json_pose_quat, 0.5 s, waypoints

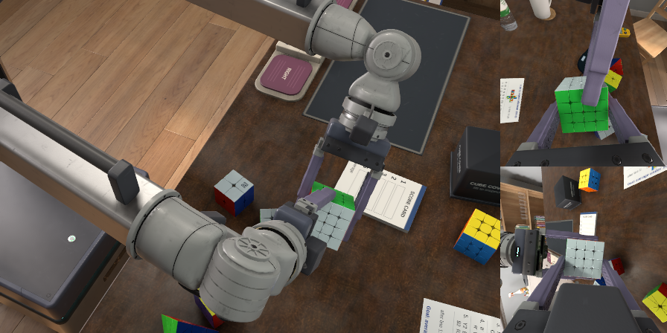R 884 -123 962, 9 76 -64, -7 -64 -77, 61. L 888 -108 933, -7 -64 -76, -98 -11 19, 61. Camera 962 -490 1573, -26 54 -80, 90 43 0
{"right": {"position": [0.884, -0.123, 0.962], "rotation": [0.423, -0.904, 0.049, -0.027], "gripper": 0.061}, "left": {"position": [0.888, -0.108, 0.933], "rotation": [0.287, 0.722, -0.600, 0.190], "gripper": 0.061}}

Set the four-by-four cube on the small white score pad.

{"right": {"position": [0.885, -0.122, 0.962], "rotation": [0.422, -0.905, 0.048, -0.029], "gripper": 0.051}, "left": {"position": [0.887, -0.108, 0.933], "rotation": [0.286, 0.722, -0.601, 0.189], "gripper": 0.078}}
